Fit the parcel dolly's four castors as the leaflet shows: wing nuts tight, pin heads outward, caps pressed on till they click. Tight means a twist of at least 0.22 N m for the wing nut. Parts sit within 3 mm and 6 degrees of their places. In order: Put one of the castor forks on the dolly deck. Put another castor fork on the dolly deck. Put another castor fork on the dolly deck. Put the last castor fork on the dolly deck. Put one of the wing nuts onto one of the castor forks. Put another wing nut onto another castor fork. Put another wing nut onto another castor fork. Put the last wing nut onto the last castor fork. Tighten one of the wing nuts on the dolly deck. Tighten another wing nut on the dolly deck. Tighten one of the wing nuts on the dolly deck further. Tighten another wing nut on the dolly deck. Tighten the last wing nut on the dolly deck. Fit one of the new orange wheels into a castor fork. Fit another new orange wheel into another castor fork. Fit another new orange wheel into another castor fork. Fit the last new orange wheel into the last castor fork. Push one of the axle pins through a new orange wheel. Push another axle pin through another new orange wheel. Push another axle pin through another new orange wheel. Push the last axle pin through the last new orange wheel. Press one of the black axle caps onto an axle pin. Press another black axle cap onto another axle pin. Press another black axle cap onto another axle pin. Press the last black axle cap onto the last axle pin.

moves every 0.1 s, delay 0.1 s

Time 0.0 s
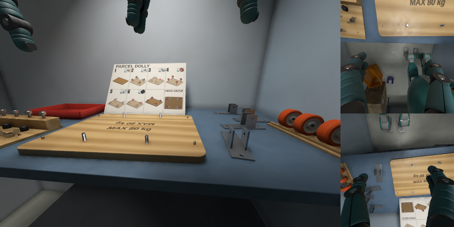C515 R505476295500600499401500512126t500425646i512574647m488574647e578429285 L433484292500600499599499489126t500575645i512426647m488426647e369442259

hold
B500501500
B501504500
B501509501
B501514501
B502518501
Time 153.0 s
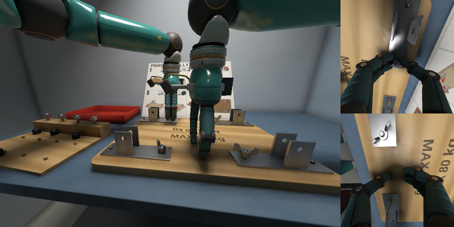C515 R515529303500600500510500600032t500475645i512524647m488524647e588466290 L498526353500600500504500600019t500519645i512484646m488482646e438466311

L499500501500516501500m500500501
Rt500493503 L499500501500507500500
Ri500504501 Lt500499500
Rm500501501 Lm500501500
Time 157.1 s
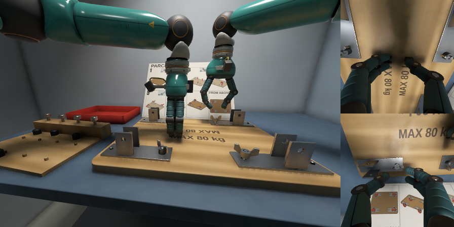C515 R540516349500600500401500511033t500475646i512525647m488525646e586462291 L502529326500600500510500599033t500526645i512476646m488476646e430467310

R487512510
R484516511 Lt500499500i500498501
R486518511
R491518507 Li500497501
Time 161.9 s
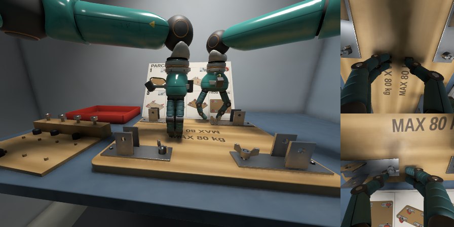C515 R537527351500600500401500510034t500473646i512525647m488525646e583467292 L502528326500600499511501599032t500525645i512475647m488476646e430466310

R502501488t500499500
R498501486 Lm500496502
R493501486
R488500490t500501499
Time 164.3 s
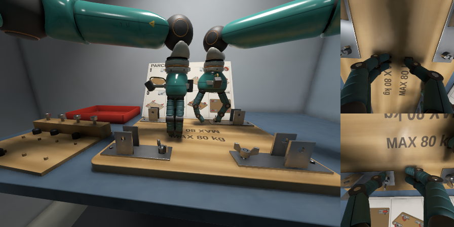C515 R532527345500600500401500510040t500467647i512525647m488525646e585466292 L502528327500600500511500599033t500525645i512475646m488475646e430466310

R489500513t500507499 Lm500496502
R494500517t500508499 Li500497502
R501500519t500507499 Lt500503500
R507501516t500505499
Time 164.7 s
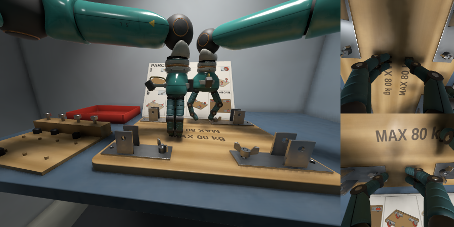C515 R528527349500600500401500511034t500473646i512525647m488525646e579467294 L502528327500600500511500599033t500526646i512476647m488476647e430466310

R513501512 Li500497501
R515501506
R516502500t500498500 Lt500501500
R515502495t500496501
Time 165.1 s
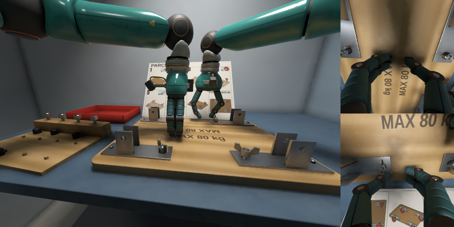C515 R533526353500600500401500511028t500479644i512525647m488525646e578467294 L502528326500600499510501599035t500527645i512475647m488476647e430466310

R513502491t500495501 Lt500500501
Rt500493502
R502501499t500493502 Lt500499500
Rt500493501
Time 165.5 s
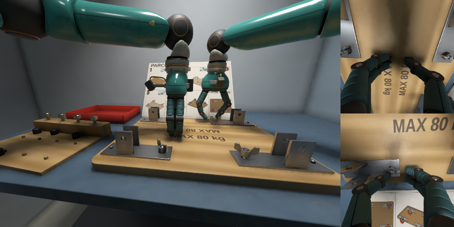C515 R537527351500600501401500510030t500477645i512525647m488525646e583467292 L502528327500600500510500599035t500527646i512475647m488475647e430466310

Rt500495501
R500501500 Lt500499500
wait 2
R503502498500485500500t500505500i500495500m500495500 Li500498501
R505502497500472500500t500506500 Lt500498500
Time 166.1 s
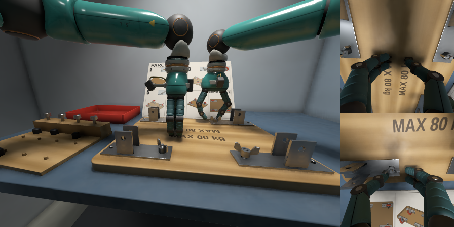C515 R537527351500600500401500510034t500473646i512525647m488525646e583467292 L502528327500600499510501599034t500527646i512475647m488475647e430466310

R505502497500471500500i500495500e506497498
R503501498500476499500t500506500i500496500m500495500
R502501499500484500500t500505498i500497499m500497499 Li500499501
R501501500499492500500t500513495i500491497m500491497
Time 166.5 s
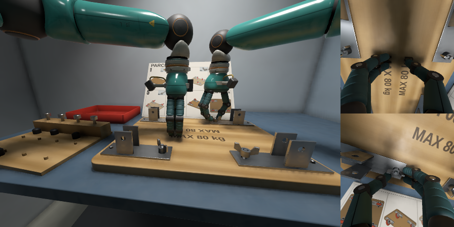C515 R539527350500600501404500471023t500479646i512519647m488520646e586466292 L502528327500600500510500599034t500526646i512475647m488475647e430466310

R501501501499496500500t500503499i500498499m500499500
R500501501500500500500t500507498i500495499m500495499
R500501500500510500500t500495503i500503502m500502502
R501501501500520500500t500494502
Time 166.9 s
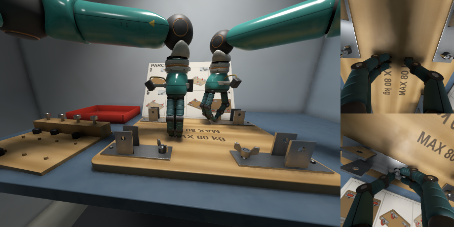C515 R539527349500600500407500464011t500487643i512514645m488515645e586467291 L502528327500600499510501599033t500526646i512475647m488475647e430466310

R501501501500523500500t500493502i500503501 Lm500497502
R502501501500524500500t500495501
R502501501500524500500t500496501i500502500m500501500
R502501501500524501500 Li500499501
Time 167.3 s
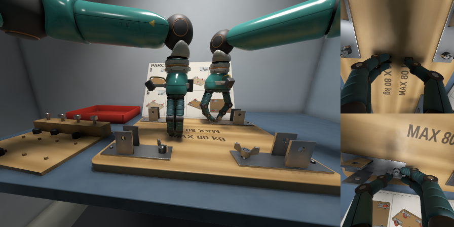C515 R539527349500600500400500495017t500482645i512516646m488516647e586467291 L502528327500600499510501599033t500526646i512475647m488475647e430466310

R502501501500524501500t500498501
R502501500500524500500t500499501i500502501e502497499 Lm500497501
R501501500500524500500t500500501 Li500499501
R501500500500524500500
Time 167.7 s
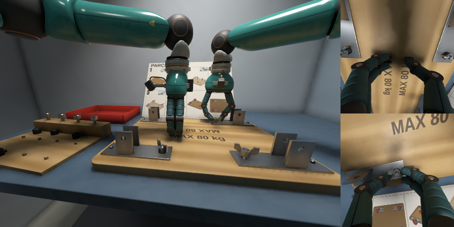C515 R540527349500600500405500531020t500480646i512517646m488517647e587467291 L502528327500600499511501599033t500526646i512475647m488475647e430466310

R501501500500524500500t500501500
R501501500500524500500 Li500500501
R501501500500524501500t500502499
R501501500500524501500
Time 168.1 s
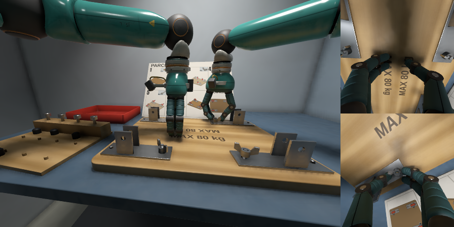C515 R541527349501600500422500563020t500480647i512517647m488517647e587467291 L502528327500600500510500599033t500526646i512475647m488475647e430466310

R501501500499524500500t500502499e500497499
R501501500499524500500
R500501500500524500500t500502499 Lt500499499
R500501500500524500500
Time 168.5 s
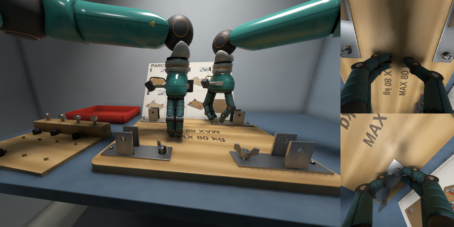C515 R541528349500600500449500586019t500481646i512518647m488517647e587467291 L502528326500600500510500599033t500526646i512475647m488475647e430466310

R500501500500524500500
R500501500500524500500t500503499i500499500
R500501500500515501500 Lt500501501
Lm500496502
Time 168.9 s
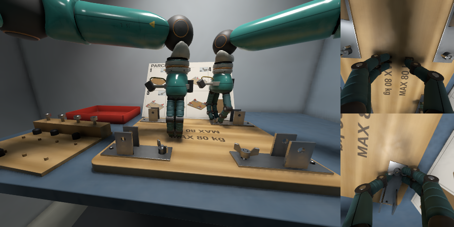C515 R541528348500600500481500598019t500481646i512518647m488517647e588467290 L502528326500600499510501599031t500525645i512476646m488476646e430466310

R500500501500502500500
Rt500503499
Li500499501
Rt500504498i500499499 Lt500502500
hold
Ri500498499
R500500502500500500500t500499499i500503500m500505500 Lm500495502
